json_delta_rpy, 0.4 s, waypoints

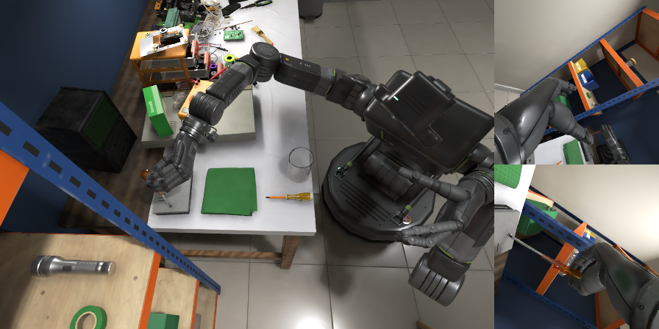R 838 -339 947, 93 -33 -19, 31 95 -9, 15, tips 15 30 124, 21 60 125, 4 60 125, -12 60 121, -28 57 110. L 529 99 1048, 57 -82 5, -82 -57 8, 96, tips 15 12 123, 21 -106 124, 4 -106 125, -13 -107 122, -28 -104 102. Camera 847 72 1530, -30 -42 -86, -74 67 -7

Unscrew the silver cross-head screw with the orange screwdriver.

{"right": {"position": {"x": -1.3, "y": -4.3, "z": -4.0}, "rotation": {"roll": 0.0, "pitch": 0.2, "yaw": 22.5}, "grip": 0.00, "thumb": {"thumb_x": 3.6, "thumb_y": 42.9, "thumb_z": -22.0}, "index": {"index_x": -1.5, "index_y": -30.0, "index_z": -16.0}, "middle": {"middle_x": 0.9, "middle_y": -9.0, "middle_z": -4.4}, "ring": {"ring_x": 0.1, "ring_y": -4.2, "ring_z": -1.6}}, "left": {"position": {"x": -0.1, "y": -0.1, "z": 0.5}, "rotation": {"roll": 0.0, "pitch": -0.1, "yaw": 0.2}}}
